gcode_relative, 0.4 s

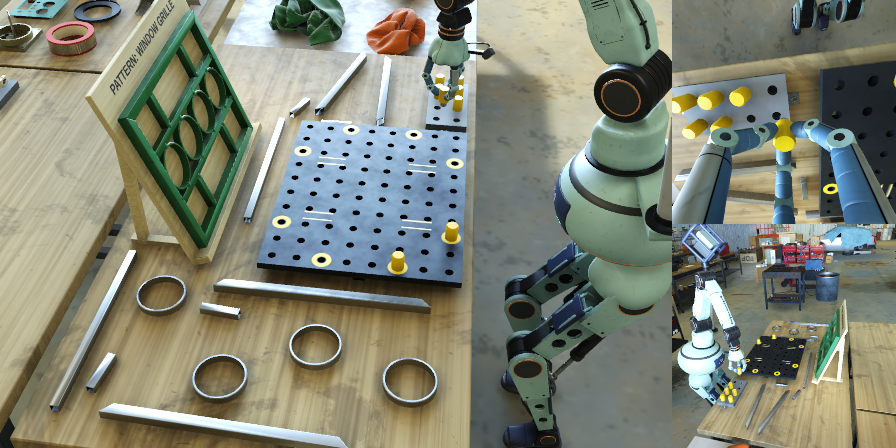R 332 -229 110, 0 -1 -100, 61 79 0, 18, tips 0 -16 145, 15 8 145, -15 9 145. Base. Camera 378 1374 1098, 10 -74 -67, -99 -13 -1

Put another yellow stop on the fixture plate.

G91 G1 X-19.8 Y107.6 Z0.8 A0.0 B0.0 C0.0 S24.0
